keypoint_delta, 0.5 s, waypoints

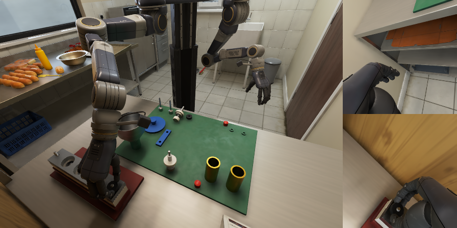R -181 400 207, 0 100 0, -29 0 -96, 21, tips 16 31 124, 24 67 125, 7 68 126, -10 41 57, -22 41 51. L 434 488 734, -2 100 9, -26 -9 96, 96, tips 15 12 123, 21 -106 124, 4 -106 125, -13 -107 122, -28 -104 102. Base. Camera 1321, -3 63 78, 100 6 0

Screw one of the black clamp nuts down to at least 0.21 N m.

R499499499513500470488501531t499509497i499496499m499492498r500500500l500500500 L500500500 B500500500
